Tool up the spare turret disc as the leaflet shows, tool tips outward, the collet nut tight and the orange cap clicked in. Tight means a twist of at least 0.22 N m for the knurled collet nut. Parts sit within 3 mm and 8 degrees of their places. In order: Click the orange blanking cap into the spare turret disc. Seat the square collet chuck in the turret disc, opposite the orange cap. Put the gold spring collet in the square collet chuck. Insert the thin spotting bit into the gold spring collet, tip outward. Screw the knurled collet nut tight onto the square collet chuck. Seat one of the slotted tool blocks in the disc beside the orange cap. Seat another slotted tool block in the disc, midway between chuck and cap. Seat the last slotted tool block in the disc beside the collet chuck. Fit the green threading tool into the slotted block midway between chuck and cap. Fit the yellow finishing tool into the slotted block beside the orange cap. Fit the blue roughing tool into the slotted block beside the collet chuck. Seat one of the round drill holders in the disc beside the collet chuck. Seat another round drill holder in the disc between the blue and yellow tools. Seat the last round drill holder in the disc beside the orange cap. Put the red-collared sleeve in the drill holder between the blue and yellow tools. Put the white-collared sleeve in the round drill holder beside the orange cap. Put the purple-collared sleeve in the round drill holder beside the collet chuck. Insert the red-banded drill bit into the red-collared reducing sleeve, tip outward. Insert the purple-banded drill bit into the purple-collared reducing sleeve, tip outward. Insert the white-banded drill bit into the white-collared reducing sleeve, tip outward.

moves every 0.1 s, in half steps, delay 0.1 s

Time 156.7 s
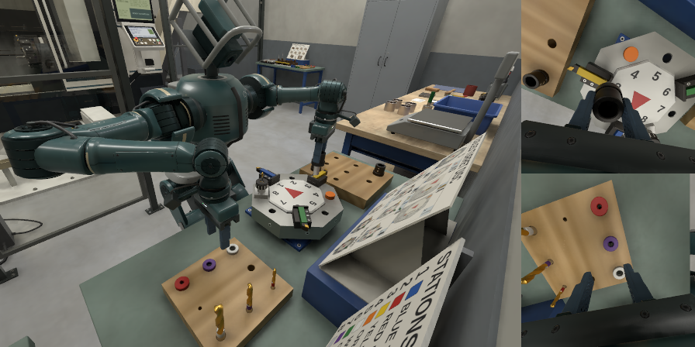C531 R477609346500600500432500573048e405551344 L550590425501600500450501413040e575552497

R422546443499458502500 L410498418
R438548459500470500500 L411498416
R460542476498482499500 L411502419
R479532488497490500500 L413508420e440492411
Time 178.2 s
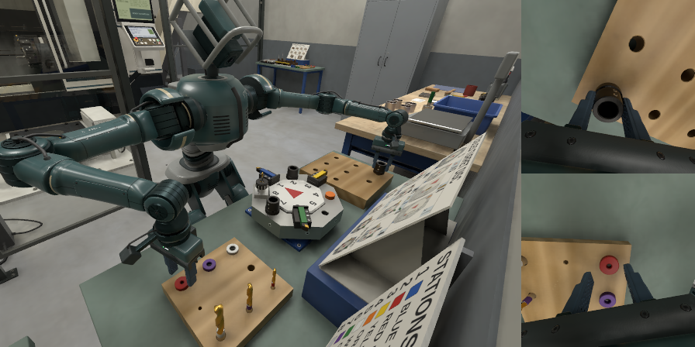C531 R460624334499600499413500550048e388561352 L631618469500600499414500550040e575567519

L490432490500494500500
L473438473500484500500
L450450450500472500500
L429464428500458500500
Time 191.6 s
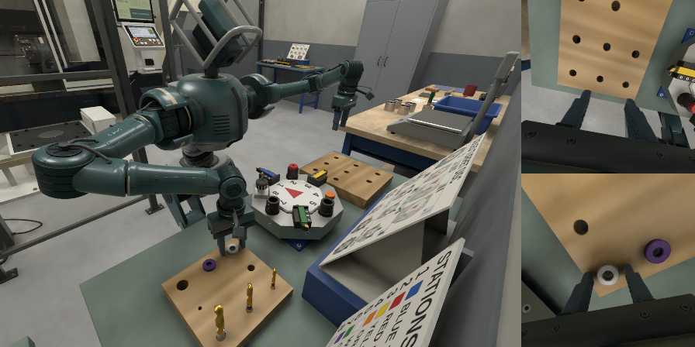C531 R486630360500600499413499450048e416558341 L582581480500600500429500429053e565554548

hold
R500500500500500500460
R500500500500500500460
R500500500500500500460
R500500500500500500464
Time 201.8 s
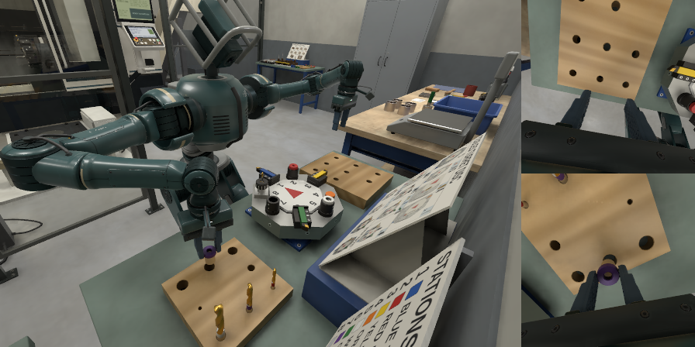C531 R474616348500600499413499451033e399559346 L582581480500600500429500429053e565554548

R570430556
R582446571
R587458580
R588466583
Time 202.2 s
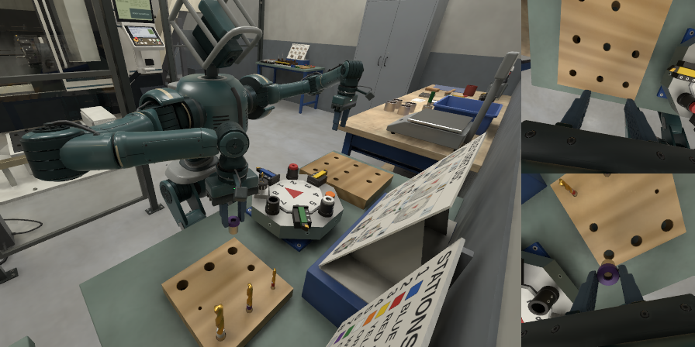C531 R490602361500600498413499451033e415550342 L582581480500600500429500429053e565554548

R584474587e614460504
R578476588e610462513
R566480578e593470518
R551488564
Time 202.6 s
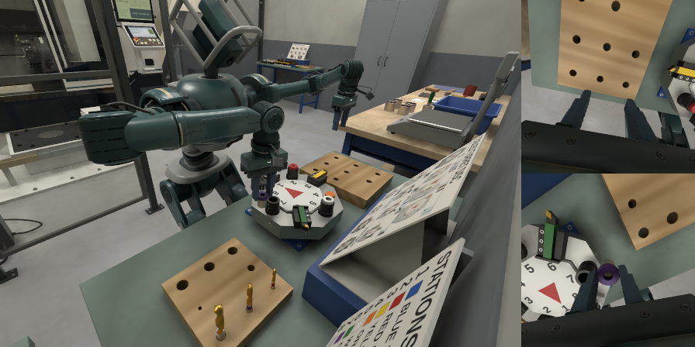C531 R507597380500600498413499450033e440542343 L582581480500600500429500429053e565554548

R536498544
R520504529
R510506513
R503506505
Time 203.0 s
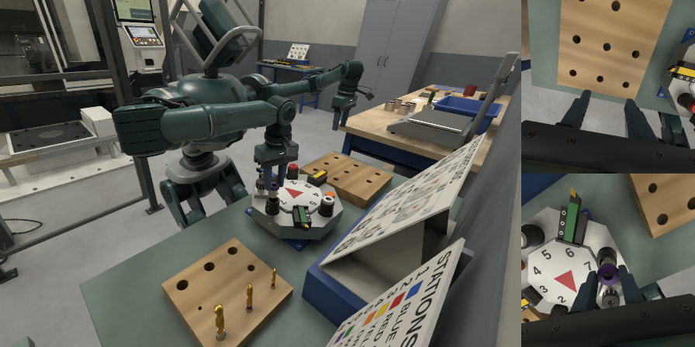C531 R514596389500600499413500450033e452540346 L582581480500600500429500429053e565554548

R502506501
R500502500
hold
hold
R500508500
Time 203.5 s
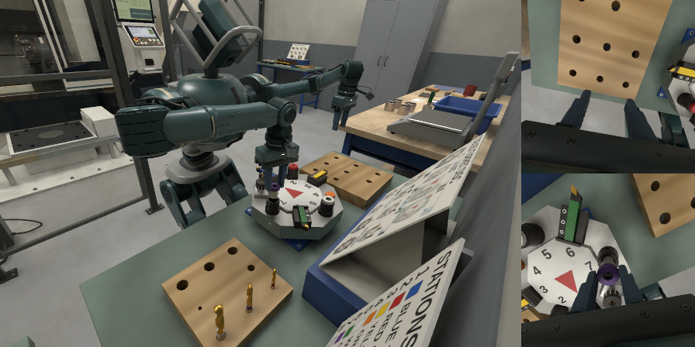C531 R514597389501600499413500450033e453540346 L582581480500600500429500429053e565554548

R500518500
R500524500
R500526500
R498528499
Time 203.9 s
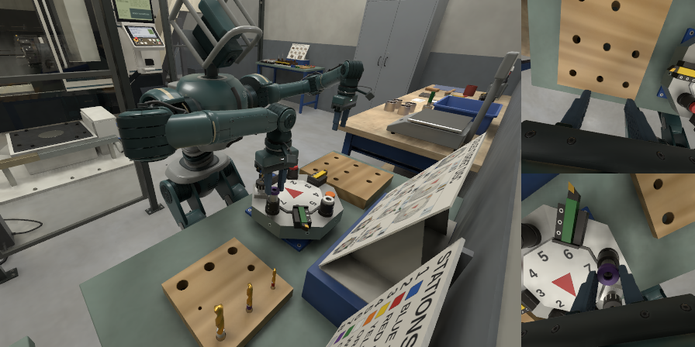C531 R514601389501600499413500450033e454542346 L582581480500600500429500429053e565554548

R500528500
R500522500
R500512500
R500504500
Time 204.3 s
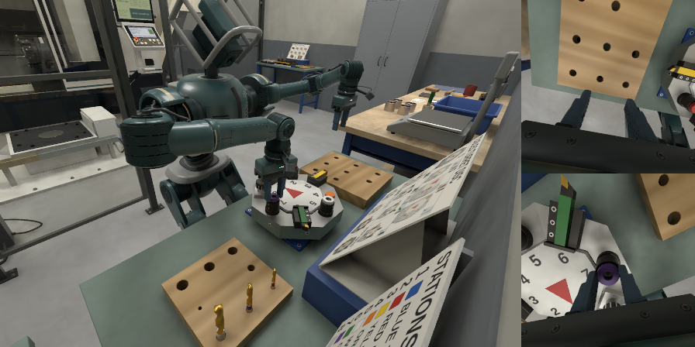C531 R514607389501600499413500450033e454545346 L582581480500600500429500429053e565554548

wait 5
R499500502
hold
hold
hold
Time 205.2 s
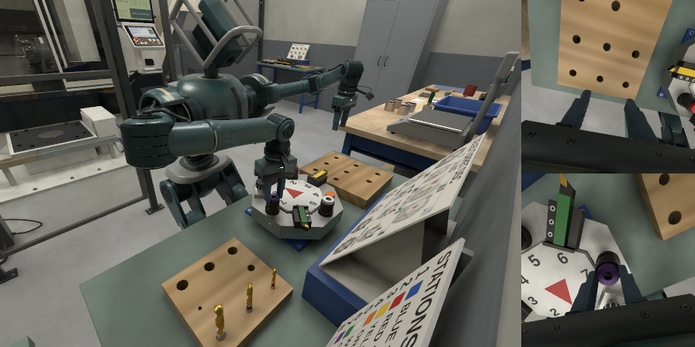C531 R514607389501600499413500450033e454545346 L582581480500600500429500429053e565554548

R500502500498500499513
hold
R502500501500500500500
hold
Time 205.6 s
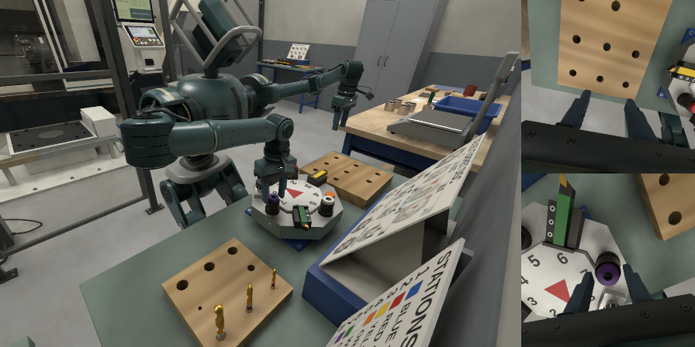C531 R514607389501600498413500450046e454545346 L582581480500600500429500429053e565554548

R500490500
R500472497
R499464482e484480500
R498470455
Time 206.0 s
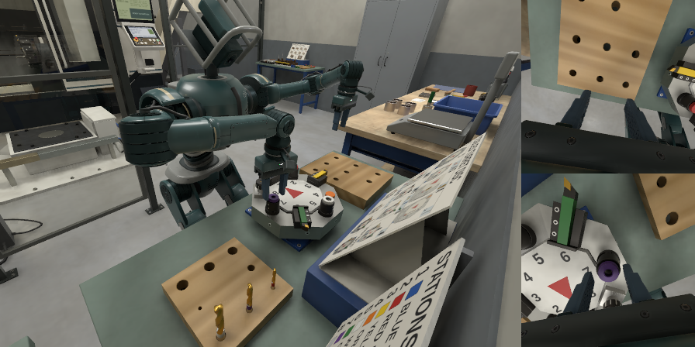C531 R514603389501600498413500450046e454544346 L582581480500600500429500429053e565554548

R496484425 L500500500
R497500401502500501500
R496514387
R495520381
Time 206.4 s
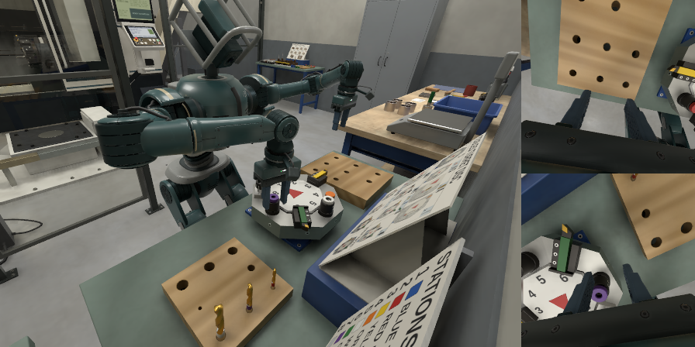C531 R514601371500600499413500451046e446544343 L582581480500600500429500429053e565554548

R495520381e468514492
R496520384
R497518395
R498520416
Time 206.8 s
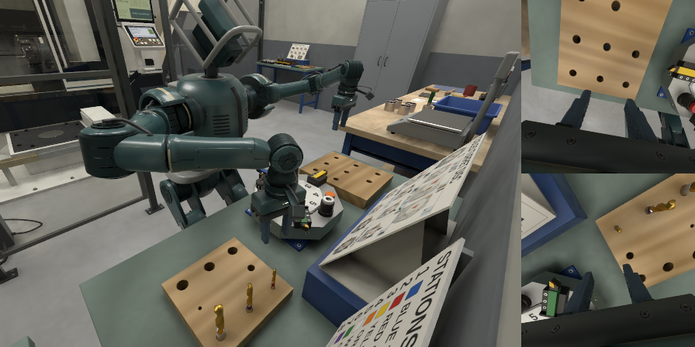C531 R513606343500600500413499450046e438549341 L582581480500600500429500429053e565554548

R499518440
R499516463
R499514479
R500510490
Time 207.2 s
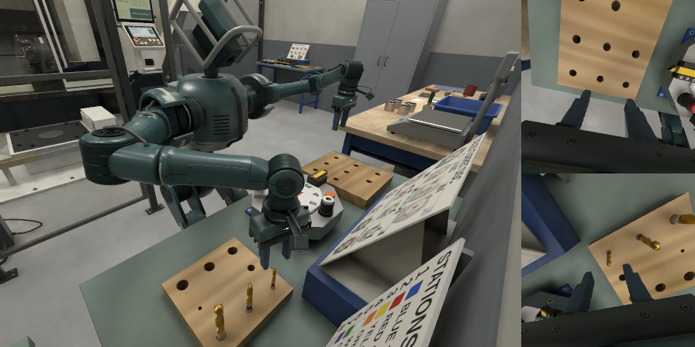C531 R512609334499600499413499450046e438551341 L582581480500600500429500429053e565554548

R500506497
R500504500
hold
hold
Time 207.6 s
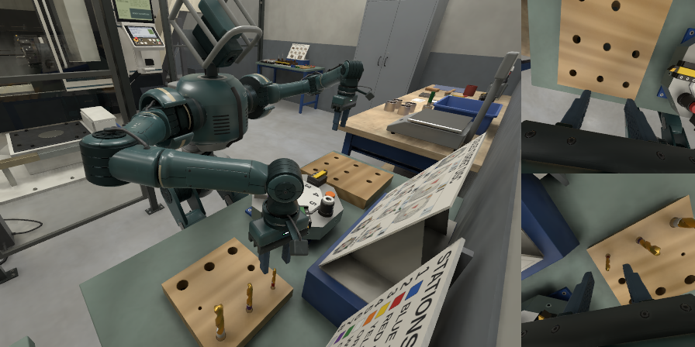C531 R512611333500600499413499450046e438551341 L582581480500600500429500429053e565554548

hold
R502520501502500501477
R502542501
R500558500
R500560500
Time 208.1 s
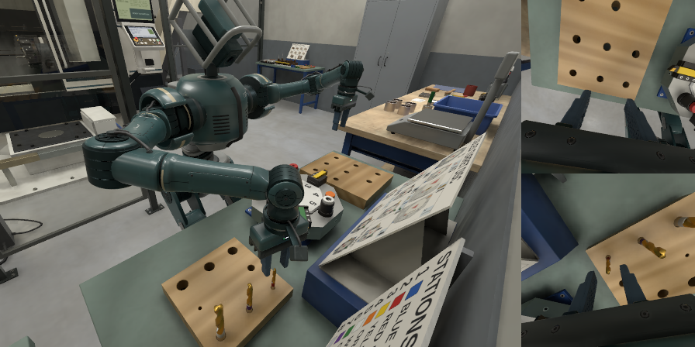C531 R513617334499600500413499450028e439554341 L582581480500600500429500429053e565554548

R501550498
R501536498
R500522500
R500512500e497498500
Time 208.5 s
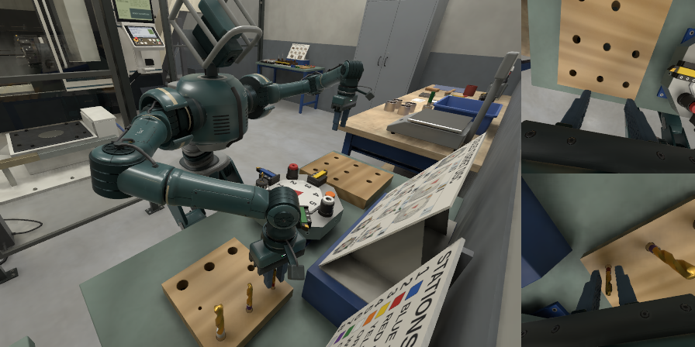C531 R513626333499600500413499450023e440557341 L582581480500600500429500429053e565554548

R500506500e502492501
Re500498500
hold
R500498500
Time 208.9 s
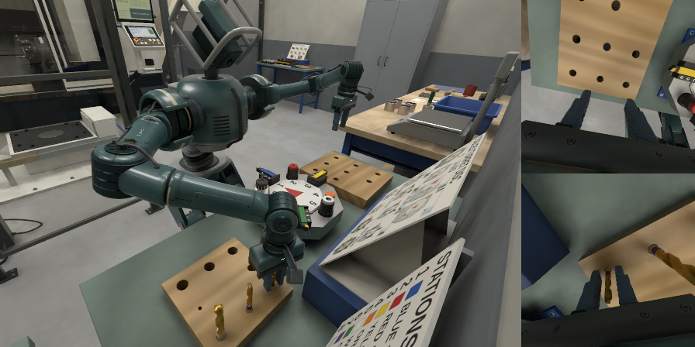C531 R513628333499600500413499450023e440557341 L582581480500600500429500429053e565554548

R499502502500500500478
hold
hold
hold
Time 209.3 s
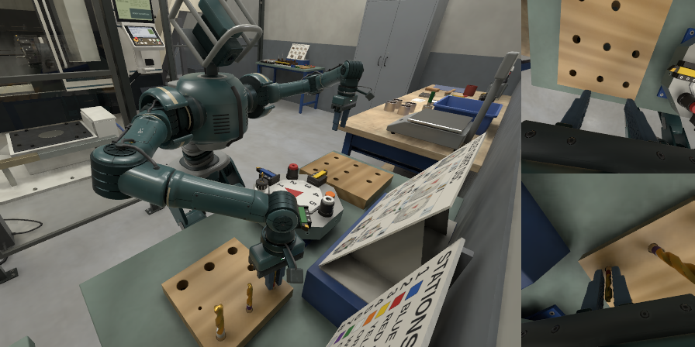C531 R512628334499600500413499450009e440557341 L582581480500600500429500429053e565553548

R500496500
R500480500
R501460498
R501444498
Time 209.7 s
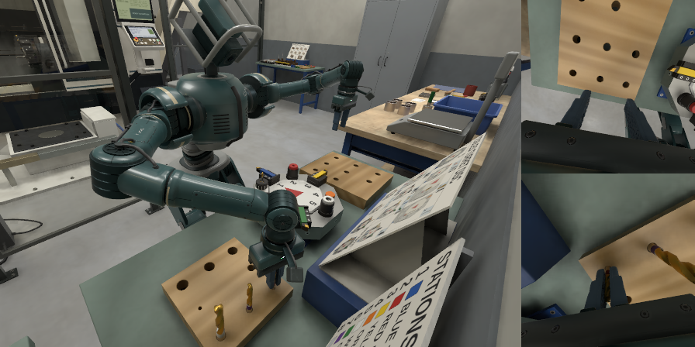C531 R512626334499600500413499450008e440557340 L582581480500600500429500429053e565553548

R502432504
R505420519
R508416537
R516422567e511458509
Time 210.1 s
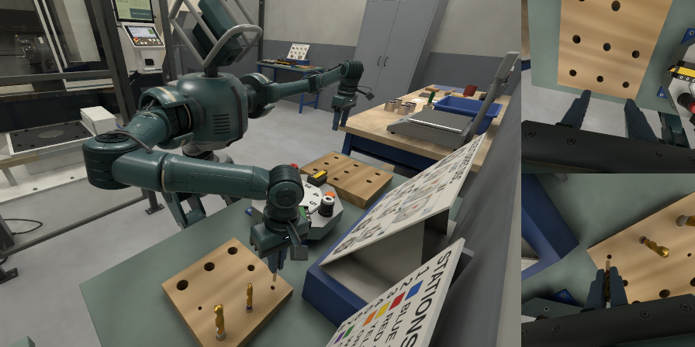C531 R513612335499600500413499451008e439552341 L582581480500600500429500429053e565553548

R520434590e522462510
R523450606e534470512
R524464614e538474513
R526476618
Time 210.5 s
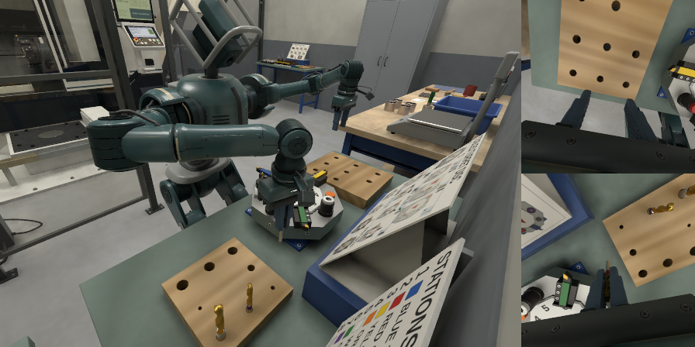C531 R517597353500600499413499451008e443544343 L582581480500600500429500429053e565554548

R526482621
R526488621
R526490621
R526490621e571474539
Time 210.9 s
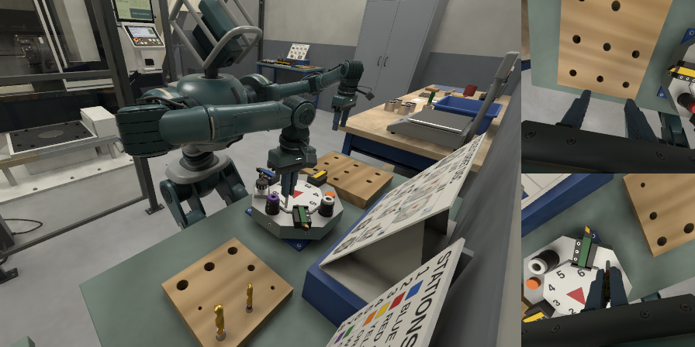C531 R522593379500600499413499451008e455539347 L582581480500600500429500429053e565554548

R526490621
R526490621
R528490619
R528490619
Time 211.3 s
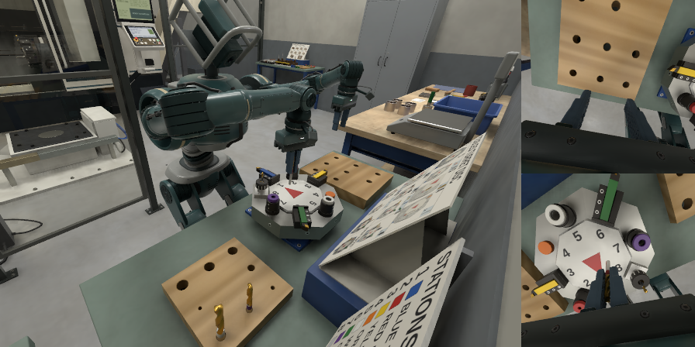C531 R528591405500600499413500450008e471535357 L582581480500600500429500429053e565554548

R526490615e568482572
R523496600e555482569
R519500579e542490557
R512504553e528498538
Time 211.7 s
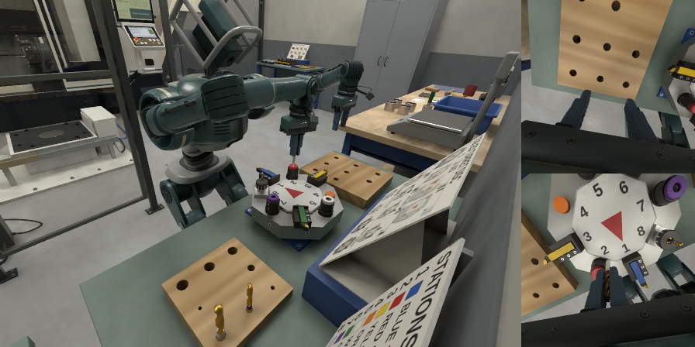C531 R533589430500600499413500450008e485531373 L582581480500600500429500429053e565554548

R508508532e518502522
R503510515e510504510
R502508507e505504504
R500504503498500499500e502502501
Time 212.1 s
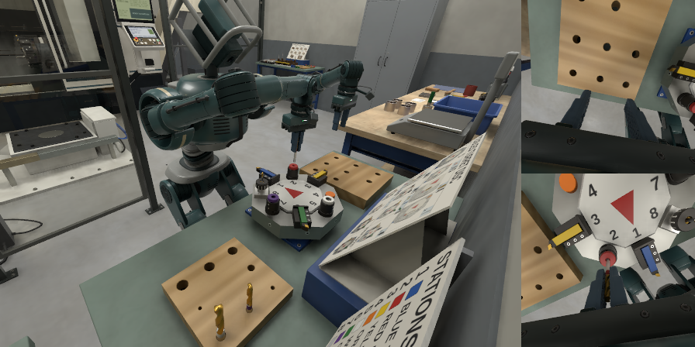C531 R535590438500600500413500450008e490531379 L582581480500600500429500429053e565554548

hold
hold
hold
R500508500502500501500
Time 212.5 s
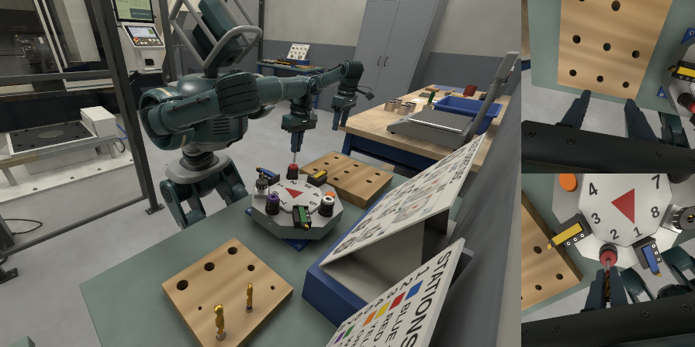C531 R535591438501600499413500450008e490531379 L582581480500600500429500429053e565554548

R500516500
R500522500
R498524499
R498532499
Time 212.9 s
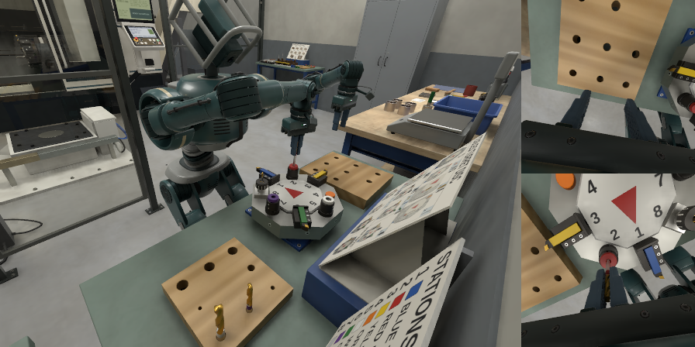C531 R535594438500600500413500450008e491533379 L582581480500600500429500429053e565554548

R500540500
R500536500
R500526500
R500516500
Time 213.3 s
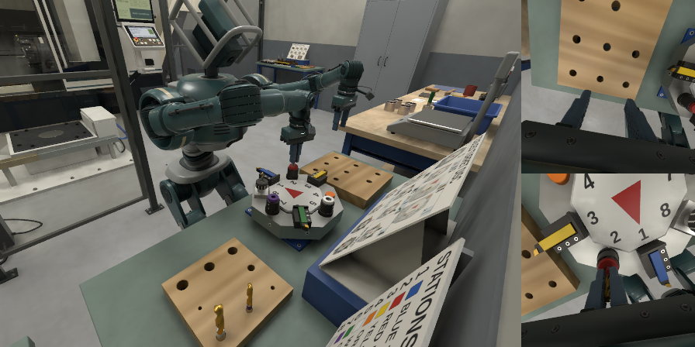C531 R535602438500600500413500450008e492536378 L582581480500600500429500429053e565554548

R500510500
hold
R500502500
hold
hold
